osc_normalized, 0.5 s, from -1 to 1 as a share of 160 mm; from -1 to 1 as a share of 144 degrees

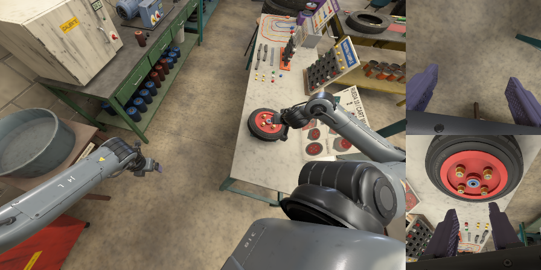R 203 -621 221, 23 -52 -83, 77 61 -17, 43. L 501 17 160, 0 -4 -100, -71 -71 3, 94. Base. Camera 205 -46 818, 33 -34 -88, -72 -69 0

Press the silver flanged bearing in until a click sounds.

[-0.002, 0.005, 0.013, -0.003, -0.001, 0.000, 0.09, 0.000, 0.000, 0.000, 0.000, 0.000, 0.000, -1.00, 0.000, 0.000, 0.000]
